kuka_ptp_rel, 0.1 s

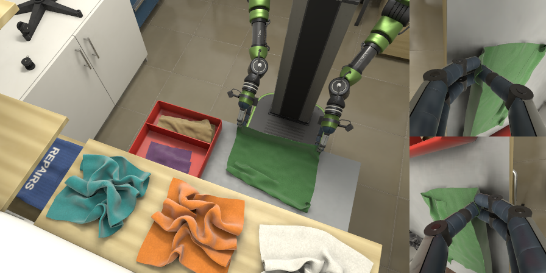R joints -18 -23 89 -96 -19 -74, 423 -169 60, 49 0 -87, -87 6 -49, 0, tips 0 -4 146, 12 5 147, -12 5 147. L joints -22 -23 89 -94 -23 -75, 422 158 59, 49 1 -87, 87 6 49, 0, tips 0 6 146, 12 -6 148, -12 -5 148. Torso joints 814. Base. Camera 1068 25 1183, -42 -25 -88, -38 92 -8

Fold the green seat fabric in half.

R: PTP_REL {A1 0.57, A2 0.32, A3 2.09, A4 9.40, A5 -0.74, A6 -9.31}
L: PTP_REL {A1 0.38, A2 0.37, A3 1.93, A4 7.77, A5 -0.94, A6 -7.93}
